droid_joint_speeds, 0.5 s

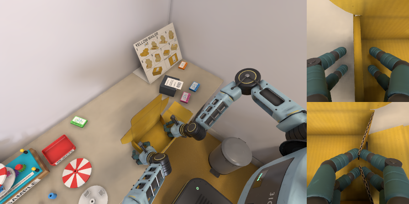R joints 90 33 -124 113 -152 64 18, 512 -112 818, 66 0 -75, -1 -100 0, 0, tips 20 -3 130, 19 9 129, -19 12 131, -19 -1 129. L joints 92 28 -126 106 -151 56 19, 537 86 811, 66 -7 -75, -6 -100 4, 38, tips 19 27 131, 19 -27 131, -19 -27 131, -19 27 131. Torso joints 673. Base. Camera 331 249 1595, 38 -46 -80, -75 -66 3

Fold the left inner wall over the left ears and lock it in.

[0.00, 0.00, 0.00, 0.00, -0.01, 0.00, 0.00, 1.00, 0.003, -0.047, 0.027, 0.000, 0.065, 0.039, 0.000, 0.071, 0.042, 0.000, -0.060, 0.041, -0.02, 0.00, 0.00, -0.02, -0.02, -0.01, 0.01, 0.76, 0.000, -0.012, 0.002, 0.000, 0.010, 0.000, 0.000, 0.009, 0.001, 0.000, -0.010, 0.000, 0.002, 0.000, 0.000, 0.000]
